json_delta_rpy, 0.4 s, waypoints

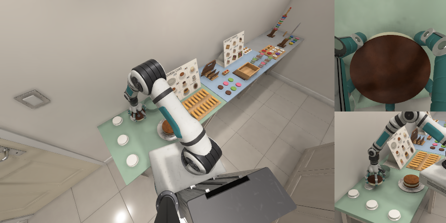R 568 245 60, 0 0 -100, 74 67 0, 118, tips 0 -68 147, 65 -21 147, 39 53 147, -40 55 147, -63 -21 147. Base. Camera 10 168 888, 51 -17 -84, -31 -95 0

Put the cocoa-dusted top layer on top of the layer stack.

{"arm": {"position": {"x": -104.6, "y": -120.1, "z": 33.2}, "rotation": {"roll": -0.3, "pitch": 0.1, "yaw": -18.2}, "grip": 0.66, "thumb": {"thumb_x": 0.0, "thumb_y": 8.5, "thumb_z": 0.0}, "index": {"index_x": -15.2, "index_y": 4.7, "index_z": -0.1}, "middle": {"middle_x": -8.7, "middle_y": -11.5, "middle_z": -0.5}, "ring": {"ring_x": 9.1, "ring_y": -12.4, "ring_z": -0.2}, "little": {"little_x": 13.8, "little_y": 4.4, "little_z": -0.3}}, "base": {"forward": 0.0, "left": 0.1, "turn_left": 0.0}}
